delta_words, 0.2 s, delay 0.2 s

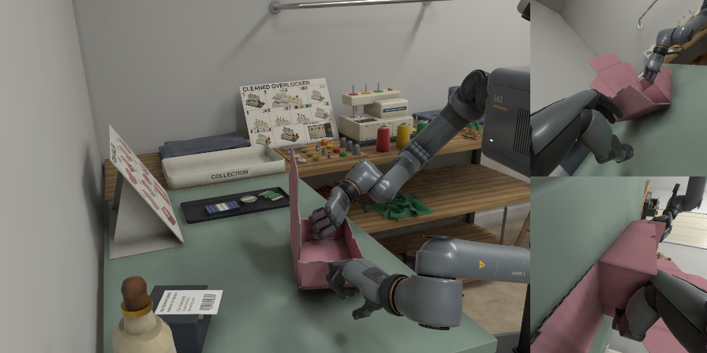R 83 548 1106, -86 51 5, -6 0 -100, 0, tips 16 37 107, 24 51 109, 6 45 64, -14 43 56. L 129 519 761, -35 82 45, 44 57 -69, 50, tips 17 -13 124, 27 -80 125, 6 -80 124, -13 -40 67. Base. Camera 581, -2 33 94, 100 5 0

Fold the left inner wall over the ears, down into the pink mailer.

R left 3 down 9 away 1 tipaway 1 tipleft 2t506518490i499483486m500500500r500500500 L left 2 up 2 away 13 tipaway 1 cw 1 close 1t500500500i500500500m500500500r500500499 B500500500
